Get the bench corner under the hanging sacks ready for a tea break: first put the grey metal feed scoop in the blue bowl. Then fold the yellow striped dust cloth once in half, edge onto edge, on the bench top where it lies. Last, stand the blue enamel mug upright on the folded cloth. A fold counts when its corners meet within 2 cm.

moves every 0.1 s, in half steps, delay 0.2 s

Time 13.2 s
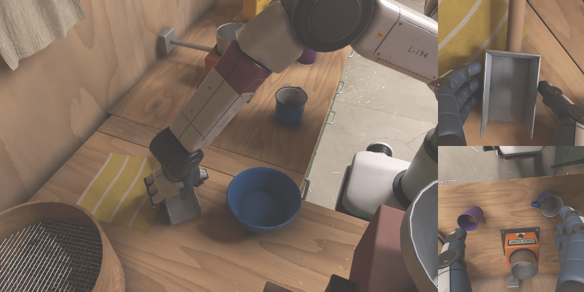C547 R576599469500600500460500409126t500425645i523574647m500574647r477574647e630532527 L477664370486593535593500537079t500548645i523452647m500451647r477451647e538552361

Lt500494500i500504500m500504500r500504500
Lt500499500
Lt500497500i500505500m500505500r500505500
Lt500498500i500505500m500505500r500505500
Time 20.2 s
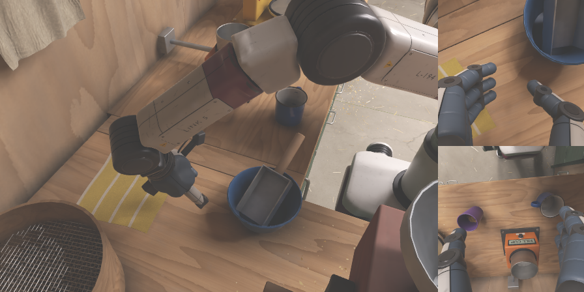C547 R576599469500600500460500409126t500425645i523574647m500574647r477574647e630532527 L483649358525593526561505421044t500533645i523472647m500472647r477472647e537556350

L400518504477514531500t500498500i500499500m500499500r500499500
L402518503477512531500
L408518504477512529500
L440512501484508519500
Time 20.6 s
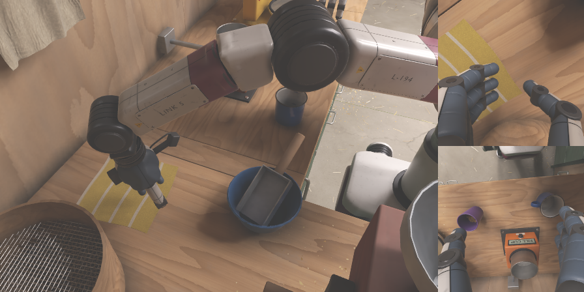C547 R576599469500600500460500409126t500425645i523574647m500574647r477574647e630532527 L462653359507599509553503415036t500527644i523474646m500474646r477474646e532568359

L475506500
hold
hold
hold
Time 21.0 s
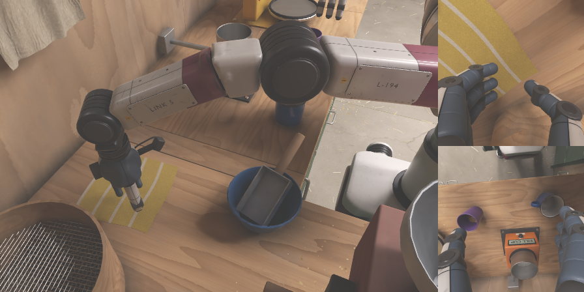C547 R576598469500600500460500409126t500425645i523574647m500574647r477574647e630532527 L454654359500600501549501413037t500528645i523473646m500473646r477473646e531574362

hold
L505532486
L509562473
L511570472
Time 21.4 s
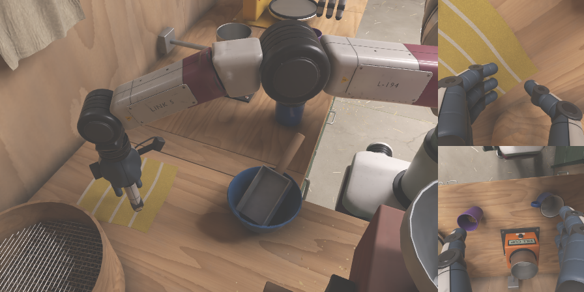C547 R576598469500600500460500409126t500425645i523574647m500574647r477574647e630532527 L454656358499600501549502413038t500528645i523473646m500473646r477473646e531574362

L506552482
L504534493
L501522498t500497500i500504500m500504500r500504500
L498512501t500496500r500505500
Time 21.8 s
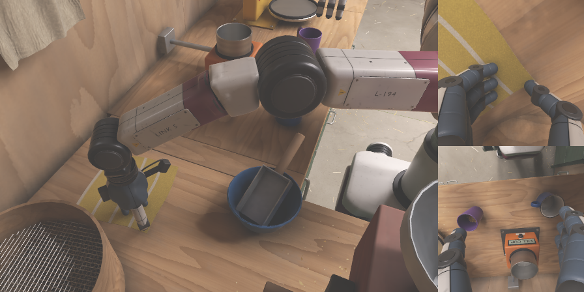C547 R576599469500600500460500409126t500425645i523574647m500574647r477574647e630532527 L456668354500600501549501413038t500528645i523473646m500473646r477473646e530580360

Li500504500m500504500
L499510502t500496500i500504500m500504500r500504500
Lt500496500i500504500m500504500r500504500
L499510502t500496500i500504500m500504500r500504500
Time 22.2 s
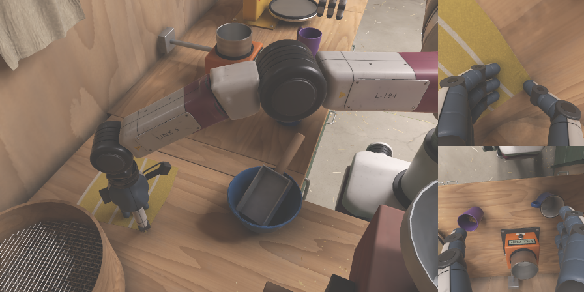C547 R576599469500600500460500409126t500425645i523574647m500574647r477574647e630532527 L456668354499600501549502413032t500526645i523477646m500477646r477477646e530581360

L499510502t500496500i500504500m500504500r500504500
L499510504t500495500i500504500m500504500r500504500
L499510504i500504500m500504500r500504500
L499510504t500500501i500504500m500504500r500504500
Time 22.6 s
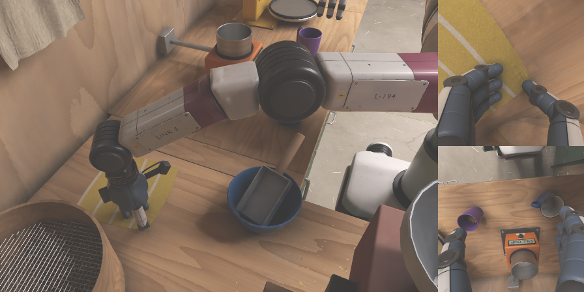C547 R577599469500600500460500409126t500425645i523574647m500574647r477574647e630532527 L455668354499600501549501413026t500525645i523481646m500481646r477481646e530581360

L499510504t500501500i500504500m500504500r500504500
L499510504i500504501m500504501r500504501
L499510504i500504501m500504501r500504501
L499510504i500504500m500504500r500504500
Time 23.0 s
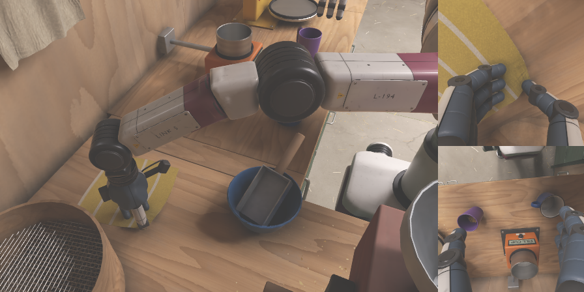C547 R576599469500600500460500409126t500425645i523574647m500574647r477574647e630532527 L455668355499600501549501413023t500526645i523485646m500485646r477485646e530582360

Li500505500m500505500r500505500
L500512500i500505500m500505500r500505500
Lm500505500
Li500505500m500505500r500504500
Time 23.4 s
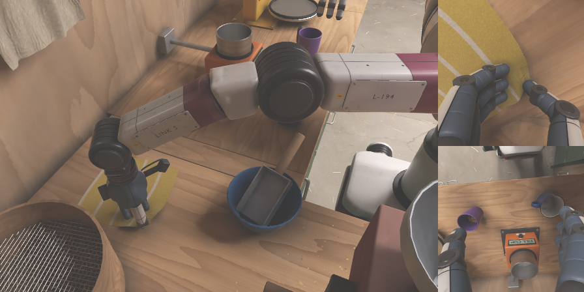C547 R577599469500600500460500409126t500425645i523574647m500574647r477574647e630532527 L455668356499600501549502413018t500526645i523490646m500491646r477491646e530582361

Li500505500m500505500r500504500
Lm500505500r500504500
Li500504500m500505500r500504500
Li500504500r500504500
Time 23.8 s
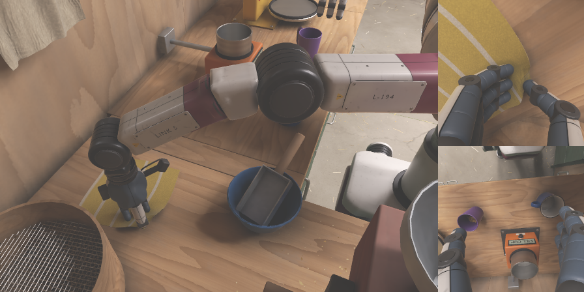C547 R577599469500600500460500409126t500425645i523574647m500574647r477574647e630532527 L455668356499600501549502413013t500526645i523496646m500496646r477495646e529583361

Li500499500m500499500r500499500
Lt500493498i500502499m500502499r500501499
Lt500488497i500504498m500504498r500503498
L500510500t500486496i500505498m500506498r500505498
L502506499m500504498
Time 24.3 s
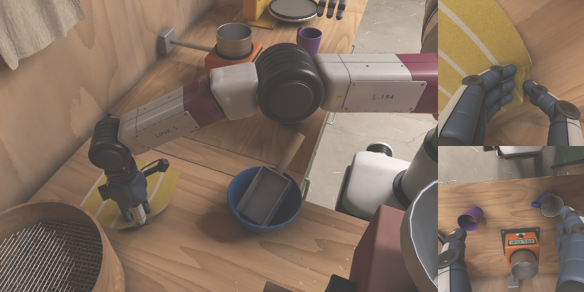C547 R577599469500600500460500409126t500425645i523574647m500574647r477574647e630532527 L455668356499600501549501413008t500524644i523498646m500499646r477498645e529583361

L502504499i500503499m500504499r500503499
Lt500492498
L502502499r500502500
Li500501500
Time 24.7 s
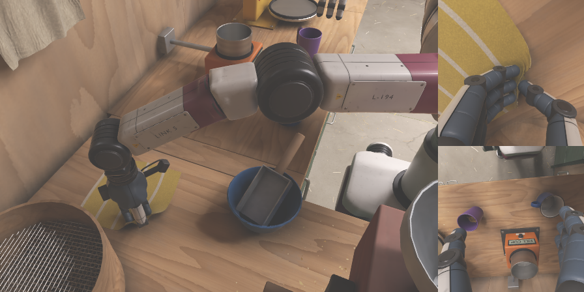C547 R576598469500600500460500409126t500425645i523574647m500574647r477574647e630532527 L455668356499600501549502413001t500519643i523503644m500500645r477502644e529582361

Lt500491497i500501500m500506498r500503500
Li500502500
hold
Lt500490497
Lr500502499
L500502500500502500500
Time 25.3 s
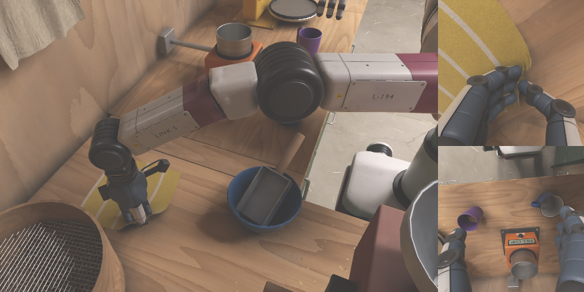C547 R576598469500600500460500409126t500425645i523574647m500574647r477574647e630532527 L455668356499600501549502413001t500518644i523506644m500500646r477503645e530582361

L502494499500512500500i500501500r500503499
L505480497500526500500t500490496
L507468496498534499500
L509466496498538499500t500490496
L508472500498540499500e505472505
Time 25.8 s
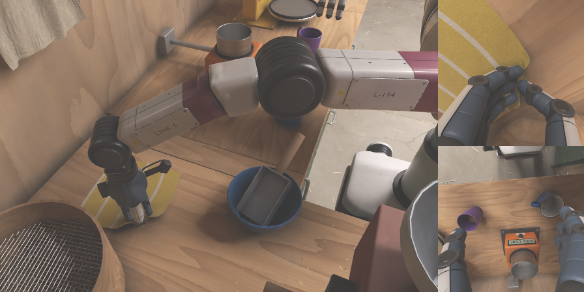C547 R576598469500600500460500409126t500425645i523574647m500574647r477574647e630532527 L456664355499600501535501406001t500518644i523506644m500499646r477504644e530577360

L505476503498540501500
L506478509498538501500
L507480511499538498500
L506484513499538498500
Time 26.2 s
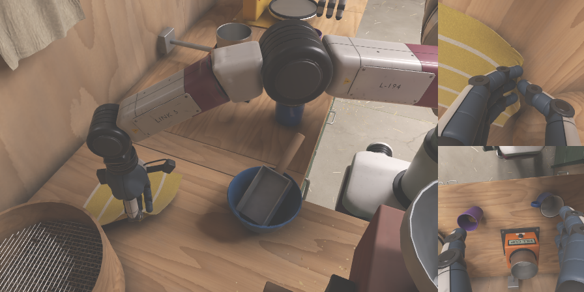C547 R576599469500600500460500409126t500425645i523574647m500574647r477574647e630532527 L457659356499600500508500400001t500518644i523506644m500499646r477505644e531571360

L506490515500538500500
L508492523500538500500
L510492530500538500500
L512496536500538500500
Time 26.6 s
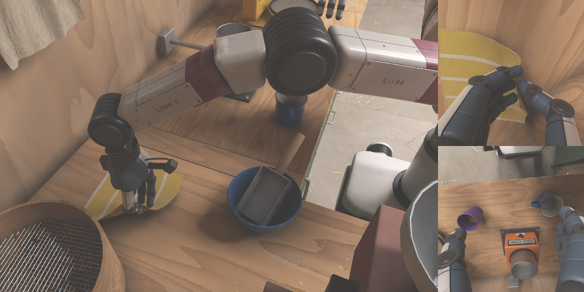C547 R576599469500600500460500409126t500425645i523574647m500574647r477574647e630532527 L458656359500600500480500402001t500518644i523506644m500499646r477505644e532568361

L510500539500538500500m500508497
L511504541500538500500
L511508541499538498500
L511512541502538499500
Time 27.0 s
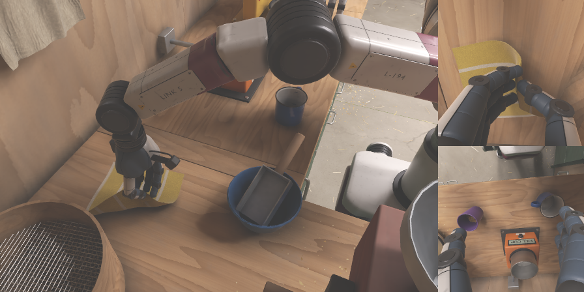C547 R576599469500600500460500409126t500425645i523574647m500574647r477574647e630532527 L461656367500600500454500411001t500518644i523507644m500499647r477505644e533564363

L509514541502538499500
L508508529500528500500
L504504514
hold
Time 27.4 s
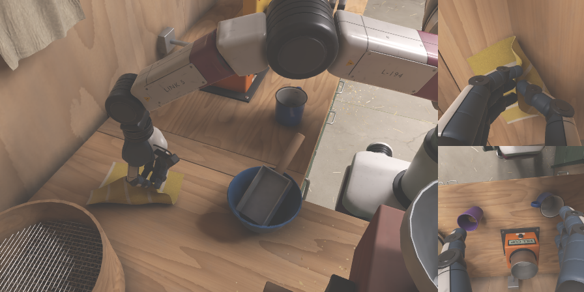C547 R576599469500600500460500409126t500425645i523574647m500574647r477574647e630532527 L462658375500600500433500426001t500518644i523507644m500499647r477505644e533564366

hold
hold
L509508510500514500500
L518514522500528500500
L520516528500534500500
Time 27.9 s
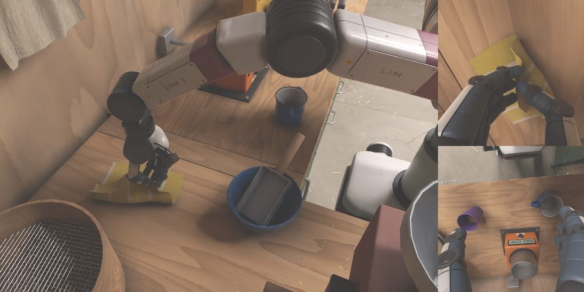C547 R576599469500600500460500409126t500425645i523574647m500574647r477574647e630532527 L462658375500600500432500427001t500518644i523507644m500499647r477505644e533564366

L519516526500534500500
L521518525500532500500
L523518525500530500500
L525518522500530500500
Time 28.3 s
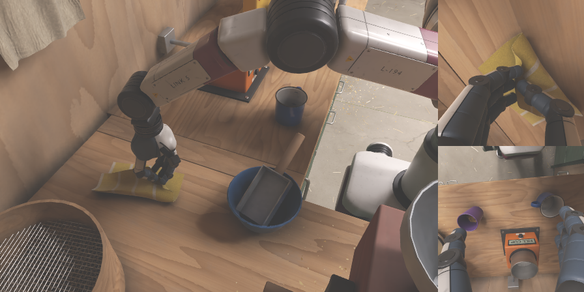C547 R576599469500600500460500409126t500425645i523574647m500574647r477574647e630532527 L467662381500600500416500445001t500517644i523507644m500499647r477505644e534563367

L524518519500526500500
L516514512500516500500t500492498i500495501m500503498r500497500
L505506505t500496500i500485503m500493500r500487502
Lt500499501i500482503m500487500r500482502
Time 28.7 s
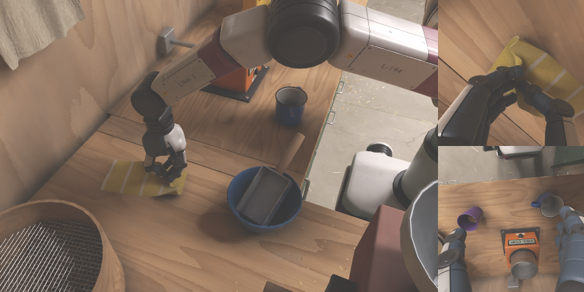C547 R576599469500600500460500409126t500425645i523574647m500574647r477574647e630532527 L471665385500600500407500462001t500517644i523507644m500499647r477505644e534561368

Lt500501501i500483502m500487500r500483502
Li500489501r500490501
hold
Lm500499500
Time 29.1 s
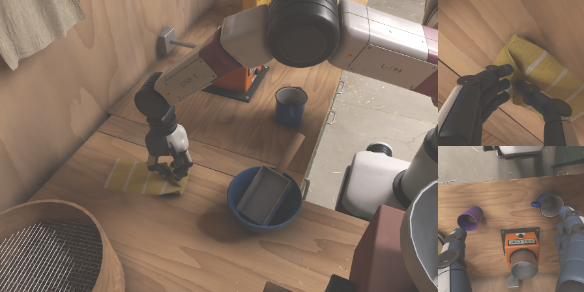C547 R576599469500600500460500409126t500425645i523574647m500574647r477574647e630532527 L472666386500600500407500463011t500516645i523489646m500487647r477488647e534561368

L500496500t500504500i500495500m500496500r500496500
L500472500t500512500i500488500m500488500r500488500
L500444500t500520500i500480500m500480500r500480500e515464500
L500428500t500526500i500476500m500476500r500476500e518456499
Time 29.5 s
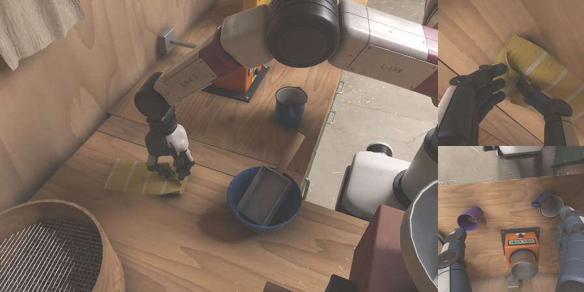C547 R576599469500600500460500409126t500425645i523574647m500574647r477574647e630532527 L472665386500600500407500463017t500518645i523483647m500483647r477484647e535560368

L500432500t500529500i500472500m500473500r500472500e516462500
L500458500t500530500i500471500m500472500r500471500
Lt500524500i500474499m500476499r500476499
Lt500518500m500483499r500483499
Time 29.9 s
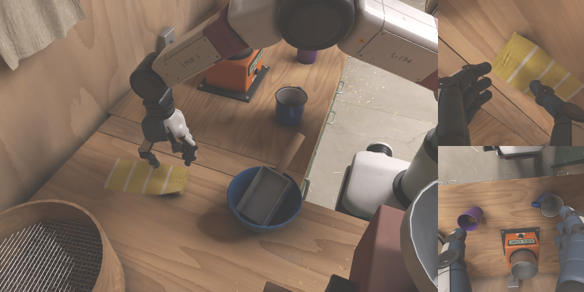C547 R576599469500600500460500409126t500425645i523574647m500574647r477574647e630532527 L472652386500600500407500463071t500544646i523456647m500456648r477456647e538552368

Lt500512499i500492499
hold
hold
Lt500501500
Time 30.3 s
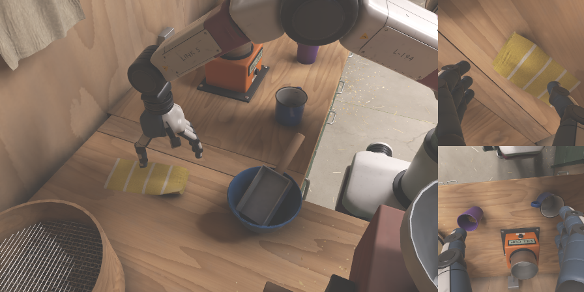C547 R576599469500600500460500409126t500425645i523574647m500574647r477574647e630532527 L472651386500600500407500463112t500565646i523435647m500435647r477435647e538552368

hold
L518496512502508499500
L550492532504520499500
L575488548506528498500
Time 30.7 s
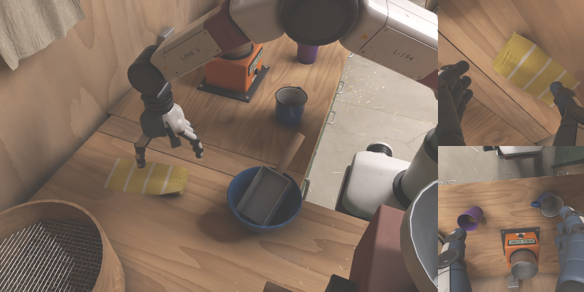C547 R576599469500600500460500409126t500425645i523574647m500574647r477574647e630532527 L472651386500600500407500464115t500567645i523435647m500435647r477435647e539551368

L585486554506530498500
L585488554508530498500
L583488555508530498500
L583486555508530498500
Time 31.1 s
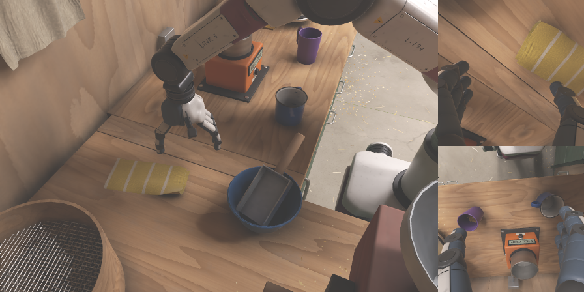C547 R576599469500600500460500409126t500425645i523574647m500574647r477574647e630532527 L487649396500600504402501483115t500567645i523435647m500435647r477435647e545541367

L585486554506530498500
L585488554506530498500
L583488555508532498500
L582488553507532496500
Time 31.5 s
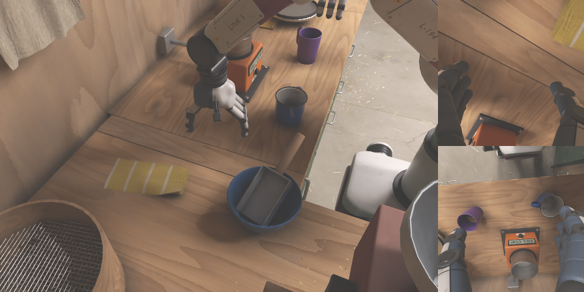C547 R576599469500600500460500409126t500425645i523574647m500574647r477574647e630532527 L504646408502600508400502504115t500567645i523435647m500435647r477435647e551533368

L582488553507530496500e514486496
L583488555508530498500e512488499
L583488555508530498500e508492498
L583486555506530498500e504496499
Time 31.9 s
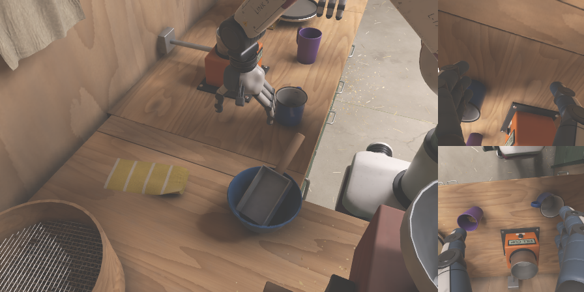C547 R576599469500600500460500409126t500425645i523574647m500574647r477574647e630532527 L522643419506599512404502527115t500567645i523435647m500435647r477435647e555529368

L583488555508530498500e499500498
L581488555508530498500e497504503
L581488555508530498500
L565490543505524497500
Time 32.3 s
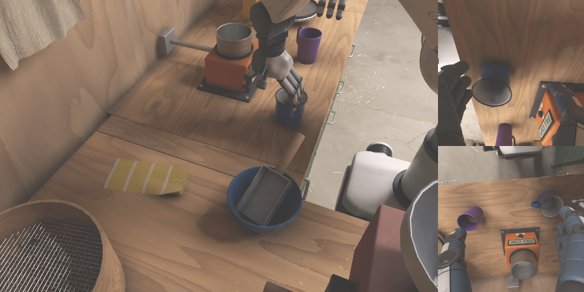C547 R576599469500600500460500409126t500425645i523574647m500574647r477574647e630532527 L539641431509598515412501547115t500567645i523435647m500435647r477435647e555529369

L535496522503514497500
hold
hold
hold
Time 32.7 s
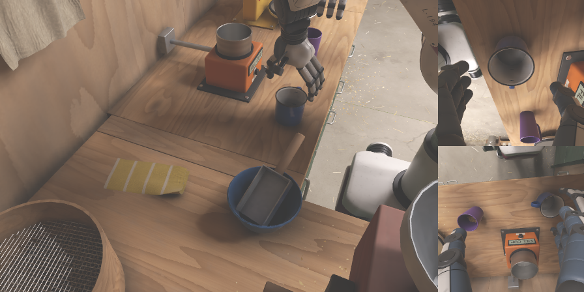C547 R576599469500600500460500409126t500425645i523574647m500574647r477574647e630532527 L550639438512598517419500559115t500567645i523435647m500435647r477435647e556528372

L501530502t500499500i500501500
L501562504t500495501i500503501m500502501r500502501
L503570503t500497500i500503500m500503500r500503500
L503558503t500496500i500505500m500504500r500505500
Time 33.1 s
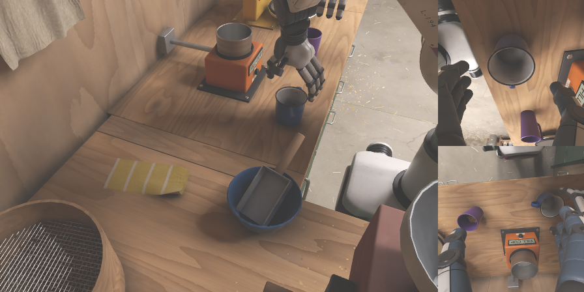C547 R576598469500600500460500409126t500425645i523574647m500574647r477574647e630532527 L550643439513598517419500559114t500567645i523435647m500435647r477435647e553531375

L503550503t500497499
L503544503i500504500m500504500r500504500
L501528502i500504500m500504500r500504500
Lt500498500r500504500
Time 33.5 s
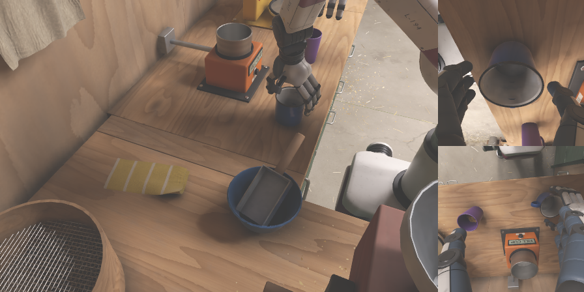C547 R576598469500600500460500409126t500425645i523574647m500574647r477574647e630532527 L550655439513598517419500559106t500562645i523440647m500439647r477440647e550537381

L502500499t500497500m500503500
Lt500496500i500505500m500504500r500504500
Lt500496500r500504500
Lt500496500i500505500m500504500r500504500
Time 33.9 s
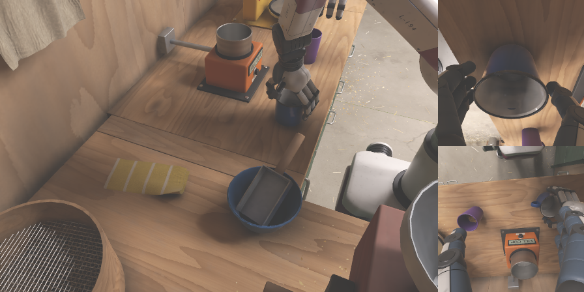C547 R576598469500600500460500409126t500425645i523574647m500574647r477574647e630532527 L550658440512598517419500559100t500560645i523444647m500443647r477444647e550537382

Lt500496500i500505500m500504500r500504500
Li500505500m500504500r500504500
Lt500496500i500505500m500504500r500505500
Lt500496500i500505500m500504500r500505500
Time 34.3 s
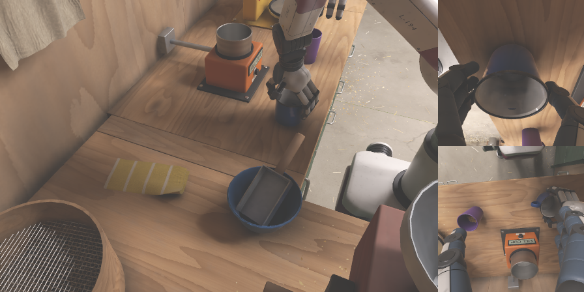C547 R576599469500600500460500409126t500425645i523574647m500574647r477574647e630532527 L550658440513598517419500559092t500557645i523449647m500447647r477448647e550537382

Lt500496500i500505500m500504500r500505500
Lt500496500i500505500m500504500r500505500
Lt500496500i500505500m500504500r500505500
Lt500496500i500505500m500504500r500505500
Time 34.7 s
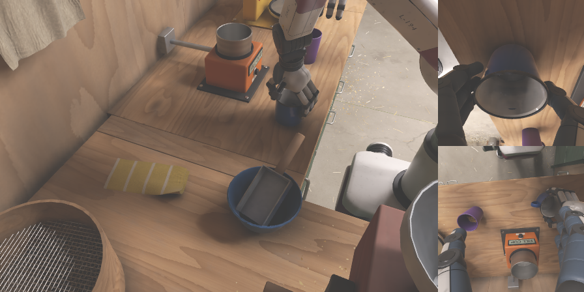C547 R576599469500600500460500409126t500425645i523574647m500574647r477574647e630532527 L550658440513598517419500559083t500553645i523455647m500452647r477454647e550537382

Lt500495500i500505500m500505500r500505500
Lt500499500i500505500m500499500r500505500
Lt500501500i500499500m500499500r500505500
Li500499500r500505500
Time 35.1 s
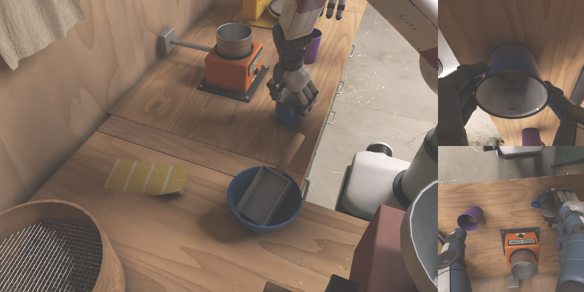C547 R576599469500600500460500409126t500425645i523574647m500574647r477574647e630532527 L550658440513598517419500559078t500550645i523459647m500455647r477459647e550537382

Lr500501500
Lt500489500i500505500m500504500r500503500
Lt500481499i500509499m500508500r500506499
L500498500t500475498i500512499m500511500r500510499
L500482500m500511499r500511498
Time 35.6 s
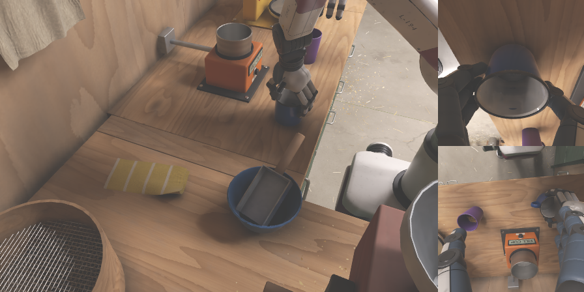C547 R576599469500600500460500409126t500425645i523574647m500574647r477574647e630532527 L550658440513598517419500559076t500549645i523460647m500455647r477461647e550537382

L501462502i500513498m500512499r500512498
L500450500
L500454500
L500470500
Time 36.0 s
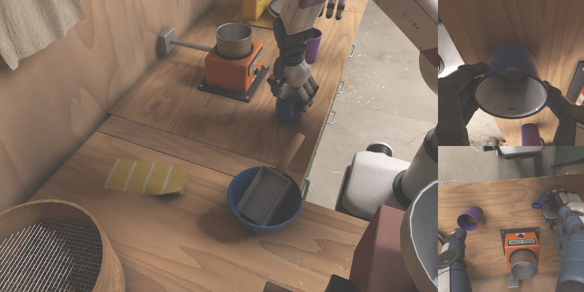C547 R576598469500600500460500409126t500425645i523574647m500574647r477574647e630532527 L550651440512598517419500559075t500547645i523460647m500455647r477462647e552534379

hold
hold
hold
L461498479500488500500
L423498458500476500500e489504459
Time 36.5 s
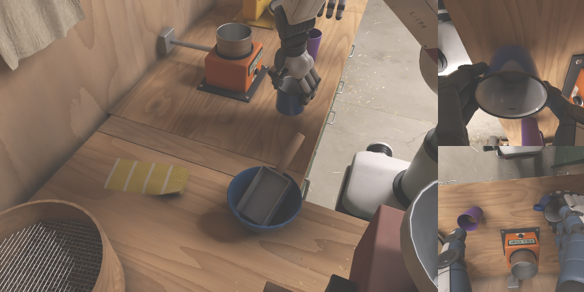C547 R576599469500600500460500409126t500425645i523574647m500574647r477574647e630532527 L551648440513598517419500559075t500548645i523460647m500455647r477462647e553532377

L405498446500470500500e485510450
L408498448500470500500e485512452
L408496448501470502500
L408498448499470502500
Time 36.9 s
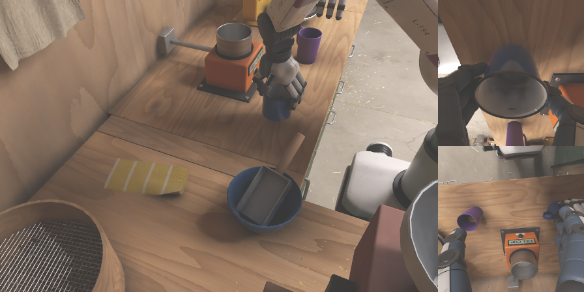C547 R576599469500600500460500409126t500425645i523574647m500574647r477574647e630532527 L536647431510598519411500545075t500548645i523460647m500455647r477462647e550534367

L408498448498472501500
L408498448500472500500
L408496448501470502500
L408496448499470502500
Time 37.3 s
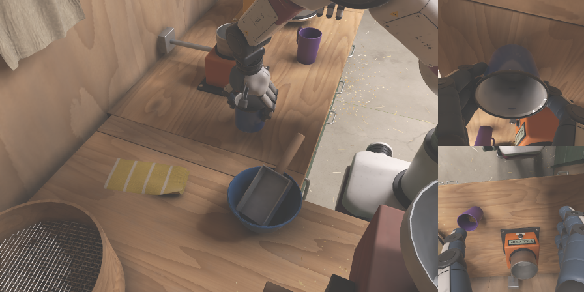C547 R576599469500600500460500409126t500425645i523574647m500574647r477574647e630532527 L516647420506598520403501526075t500548645i523460647m500455647r477462647e547538358

L408498450498470501500
L406498450500470500500
L406498448501470502500
L408496448501472502500
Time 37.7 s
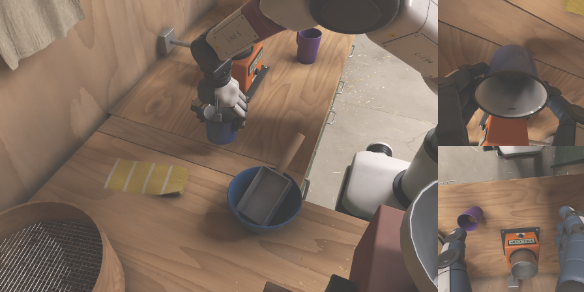C547 R576599469500600500460500409126t500425645i523574647m500574647r477574647e630532527 L500647410502598521400500507075t500548645i523460647m500455647r477462647e544542354

L408496450499472502500
L408498450498470501500
L408498450500470500500
L408498450501472502500
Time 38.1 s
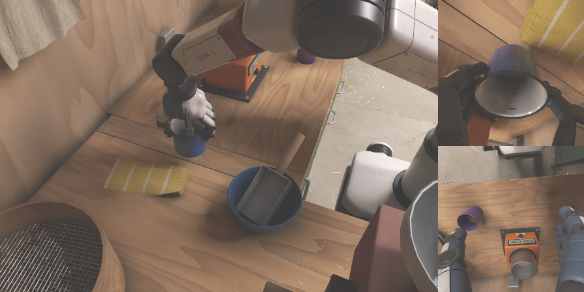C547 R576599469500600500460500409126t500425645i523574647m500574647r477574647e630532527 L478646398497598520401500483075t500548645i523460647m500455647r477462647e539551352

L415504454499472502500
L428514461499476502500
L452534475501484502500
L476552488
